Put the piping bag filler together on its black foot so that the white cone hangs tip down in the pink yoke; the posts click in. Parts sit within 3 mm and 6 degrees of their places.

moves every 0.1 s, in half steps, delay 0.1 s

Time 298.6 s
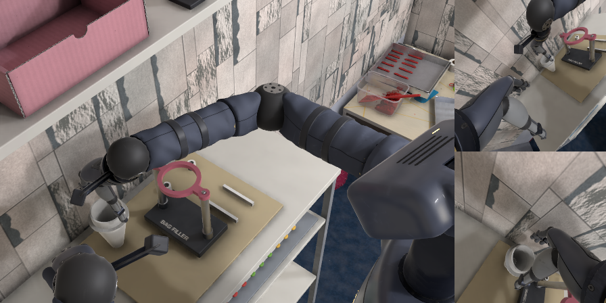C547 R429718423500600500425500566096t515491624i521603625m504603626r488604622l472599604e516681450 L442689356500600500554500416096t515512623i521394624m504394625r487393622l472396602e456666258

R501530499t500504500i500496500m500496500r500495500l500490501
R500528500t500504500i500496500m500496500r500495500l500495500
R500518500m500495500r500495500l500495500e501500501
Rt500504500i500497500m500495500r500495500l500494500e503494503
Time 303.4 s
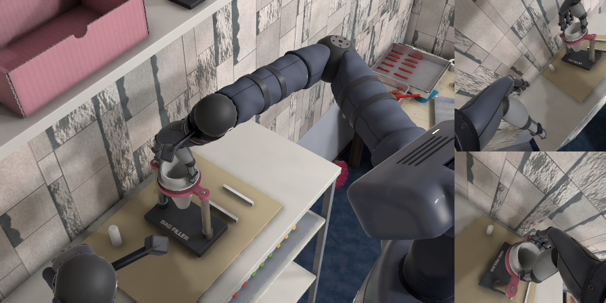C547 R467707434500600499425501566065t515507625i521587626m504587625r487582622l472584609e548669470 L442689356500600500554501416096t515512623i521394624m504394625r487393622l472396602e456666258

R500504500
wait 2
R500500500t501508500i499496500m500496500
Rt500503500i500499500m500499500
Rt500499500i500501500m500501500r500501500l500501500
Rt500498500i500502500m500502500r500503500l500503500
Rt500497500i500503500m500503500r500504500l501502500
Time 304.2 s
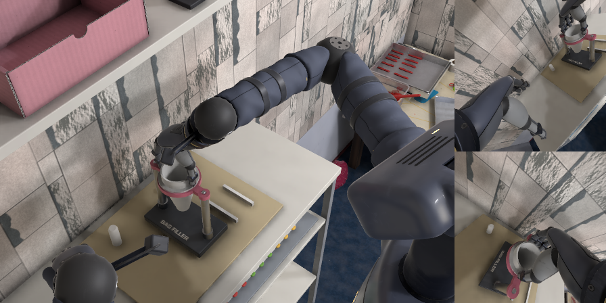C547 R467708434500600499425501566068t515505625i521589625m504589625r487583622l472585609e548669470 L442689356500600500554500416096t515512623i521394624m504394625r487393622l472396602e456666258

R500496500t500496500i500504500m500504500r500505500l500504500
R500482500t500488500i500511500m500512500r500517500l500511497
R503466500i500510500r500516500l500511496
R517450504l500510496
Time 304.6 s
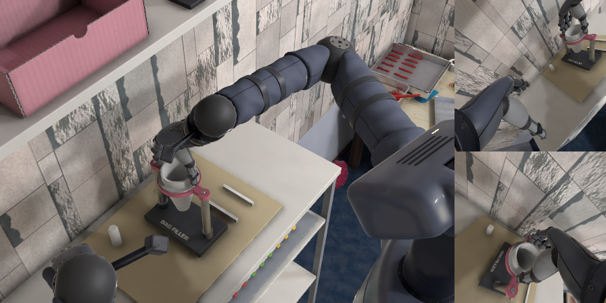C547 R467704434500600499425501566090t515495625i521599626m504599626r487598622l472596607e547667470 L442689356500600500554500416096t515512623i521394624m504394625r487393622l472396602e456666258

R535442509
R563454515l499505498
R584472520
R592482524
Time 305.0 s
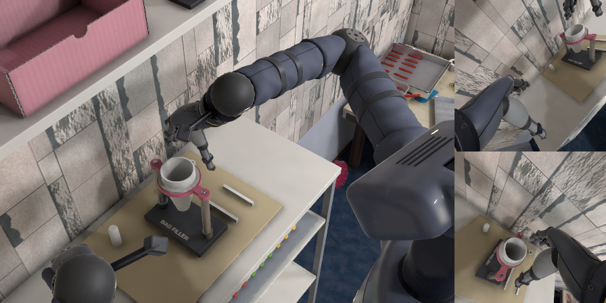C547 R477695436500600499425501566093t515493625i521601625m504601625r487601622l472600604e554665472 L442689356500600500554500416096t515512623i521394624m504394625r487393622l472396602e456666258

R592484524e593500512
R585486522
R577488519
R559490514
